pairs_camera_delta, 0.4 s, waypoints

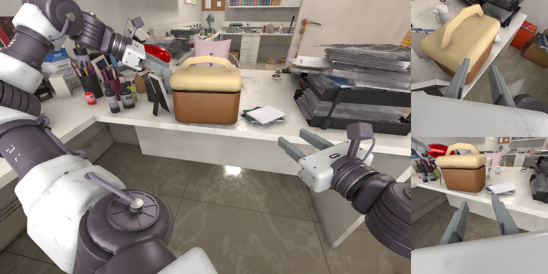R 207 0 411, -26 -48 84, 94 -33 10, 48. L -119 -220 561, 80 22 56, 30 67 -68, 40. Camera 371, 0 -81 -58

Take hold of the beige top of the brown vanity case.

R: position x=-58 y=-57 z=+113 rotation rx=+1.9 ry=-9.1 rz=+6.8 | L: position x=+39 y=-87 z=+50 rotation rx=+3.3 ry=+5.7 rz=+15.8
